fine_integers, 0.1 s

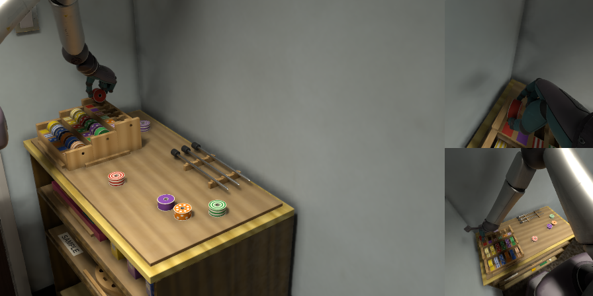R 551 328 141, -4 39 -92, 100 7 -1, 27, tips 15 16 124, 15 72 126, 7 44 66, -10 42 59, -22 41 53. Base. Camera -114 -1224 784, 54 70 -46, 79 -61 0
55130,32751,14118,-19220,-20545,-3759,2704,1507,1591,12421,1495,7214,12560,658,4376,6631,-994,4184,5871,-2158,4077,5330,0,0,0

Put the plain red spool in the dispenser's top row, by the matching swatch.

55076,32683,13711,-19437,-20602,-3619,1241,1581,2391,12335,1560,6562,12416,656,4377,6621,-1043,4141,5927,-2118,4078,5318,-4,-12,0
